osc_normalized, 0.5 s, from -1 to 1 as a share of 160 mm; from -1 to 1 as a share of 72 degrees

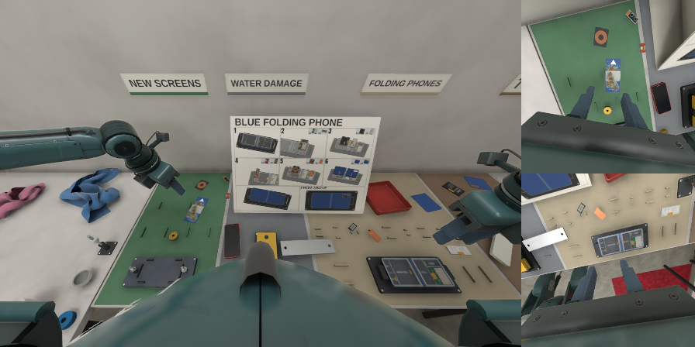R 255 -380 1031, 1 0 -100, 0 -100 0, 43. L 447 265 949, 19 -10 -98, -45 -90 0, 48. Base. Head 0 46. Camera 110 0 1361, 69 0 -72, 0 -100 0

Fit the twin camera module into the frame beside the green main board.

[0.003, -0.001, 0.004, 0.003, -0.001, 0.000, 0.22, 0.643, -0.409, -0.284, -0.051, -0.073, -0.196, 0.12, 0.000, 0.000, 0.000, 0.000, 0.000]
